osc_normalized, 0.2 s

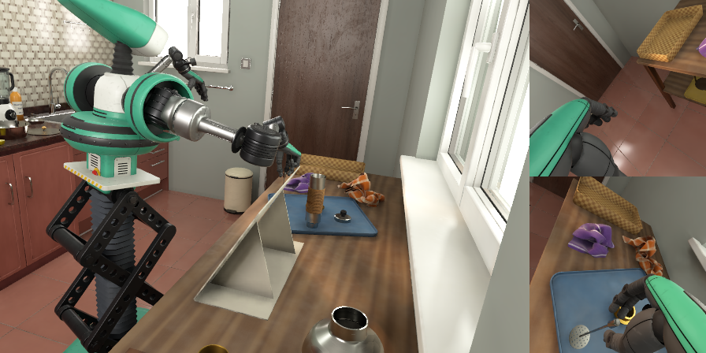R 528 -276 163, 0 1 -100, 100 0 0, 23, tips 15 28 124, 24 66 126, 6 65 125, -10 40 66, -21 39 60. L 546 295 367, 0 0 -100, -100 0 0, 96, tips 15 12 123, 21 -106 124, 4 -106 125, -13 -107 122, -28 -104 102. Base. Camera -602 -1156 597, 72 62 -30, 67 -74 7

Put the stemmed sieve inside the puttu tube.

[-0.004, 0.000, 0.005, 0.000, 0.000, 0.000, 0.55, 0.000, 0.009, 0.000, 0.000, -0.012, 0.000, 0.000, -0.010, 0.000, 0.000, 0.000, 0.000, 0.000, 0.000, 0.000, 0.000, 0.000, 0.000, 0.000, 0.000, 0.000, -1.00, 0.000, 0.000, 0.000, 0.000, 0.000, 0.000, 0.000, 0.000, 0.000, 0.000, 0.000, 0.000, 0.000, 0.000, 0.000, 0.000, 0.000, 0.000]
